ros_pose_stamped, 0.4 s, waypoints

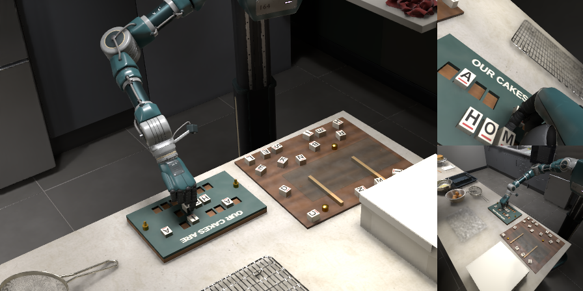R 508 -412 41, 1 1 -100, 97 26 1, 13, tips 15 27 124, 16 65 125, 7 45 63, -10 43 56, -22 42 51. Base. Camera 1990 -693 1268, -80 21 -57, 30 95 -7
pose: {position: {x: 0.5080, y: -0.4119, z: 0.0414}, orientation: {x: 0.608, y: 0.794, z: 0.006, w: 0.000}}
gripper: {position: 0.0129}
thumb: {thumb_x: 0.0152, thumb_y: 0.0268, thumb_z: 0.1240}
index: {index_x: 0.0156, index_y: 0.0647, index_z: 0.1255}
middle: {middle_x: 0.0066, middle_y: 0.0447, middle_z: 0.0628}
ring: {ring_x: -0.0099, ring_y: 0.0426, ring_z: 0.0561}
little: {little_x: -0.0221, little_y: 0.0420, little_z: 0.0506}
base: {forward: 0.0000, left: 0.0000, turn_left: 0.000}

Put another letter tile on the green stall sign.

pose: {position: {x: 0.5079, y: -0.4118, z: 0.0361}, orientation: {x: 0.608, y: 0.794, z: 0.006, w: 0.000}}
gripper: {position: 0.0000}
thumb: {thumb_x: 0.0161, thumb_y: 0.0375, thumb_z: 0.1215}
index: {index_x: 0.0169, index_y: 0.0540, index_z: 0.1223}
ring: {ring_x: -0.0100, ring_y: 0.0420, ring_z: 0.0565}
little: {little_x: -0.0214, little_y: 0.0412, little_z: 0.0510}
base: {forward: -0.0002, left: -0.0001, turn_left: 0.000}
